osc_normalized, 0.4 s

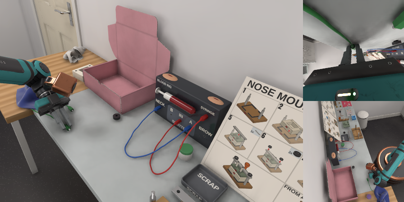R 460 319 16, 29 -72 -64, 93 37 0, 15. Camera 470 -371 554, 36 75 -56, 91 -42 3

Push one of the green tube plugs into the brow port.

[0.019, -0.045, 0.010, -0.003, 0.003, 0.028, 1.00]
